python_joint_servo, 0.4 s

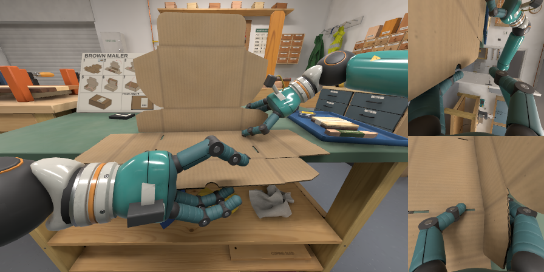R joints 61 53 -35 85 -79 62 -160, 573 -118 873, 16 75 -65, 97 0 24, 42, tips 0 -27 144, 12 34 147, -12 29 146. L joints 53 57 -74 129 -37 -13 -94, 353 -43 871, 31 -93 -18, 6 -17 98, 47, tips 0 33 146, 12 -31 147, -12 -31 147. Torso joints 439. Base. Head 0 24. Camera 195 0 1012, 91 0 -41, 0 -100 0
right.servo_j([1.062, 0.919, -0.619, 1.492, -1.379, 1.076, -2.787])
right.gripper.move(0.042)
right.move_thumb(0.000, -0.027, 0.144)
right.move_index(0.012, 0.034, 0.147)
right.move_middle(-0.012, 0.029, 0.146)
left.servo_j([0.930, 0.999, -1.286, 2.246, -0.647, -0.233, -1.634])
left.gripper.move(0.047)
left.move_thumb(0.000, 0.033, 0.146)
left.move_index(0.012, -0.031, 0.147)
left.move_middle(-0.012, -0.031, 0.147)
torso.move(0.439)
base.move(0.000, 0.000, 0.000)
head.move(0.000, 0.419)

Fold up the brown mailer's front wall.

right.servo_j([1.051, 0.908, -0.630, 1.482, -1.401, 1.058, -2.798])
right.gripper.move(0.027)
right.move_thumb(0.000, -0.024, 0.144)
right.move_index(0.012, 0.028, 0.146)
right.move_middle(-0.012, 0.024, 0.145)
left.servo_j([0.953, 0.956, -1.293, 2.217, -0.593, -0.255, -1.681])
left.move_thumb(0.000, 0.032, 0.146)
torso.move(0.438)
head.move(0.000, 0.417)
